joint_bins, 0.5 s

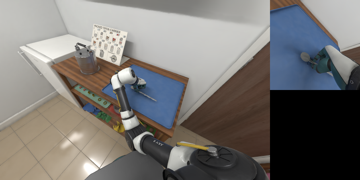R joints 38 -10 95 -48 -106 42, 522 -273 19, -10 -7 -99, 46 -89 2, 0, tips 14 37 124, 16 57 125, 6 44 69, -10 40 61, -21 40 55. Torso joints 233. Base. Head -25 40. Camera 136 -38 508, 60 -32 -73, -42 -91 6

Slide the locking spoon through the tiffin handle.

151 138 120 135 115 119 0 128 128 128 128 127 128 128 128 126 128 129 126 128 129 126 128 128 128 128 128 128
